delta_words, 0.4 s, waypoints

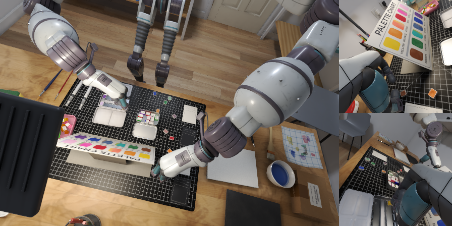R -98 610 351, 18 98 -9, 87 -21 -44, 0, tips 29 55 100, 26 60 154, 8 54 93. L 103 602 91, 2 99 -14, 92 4 40, 9, tips 24 -37 133, 26 -79 136, 9 -54 92. Base. Camera 654, 15 87 47, 99 -17 0

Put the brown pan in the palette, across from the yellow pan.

R down 7 near 2 tipaway 0t500501500i500499500m500500501 L down 41 away 1 tipnear 1 ccw 1 close 1t500500500i500500500m500500499 B500501500
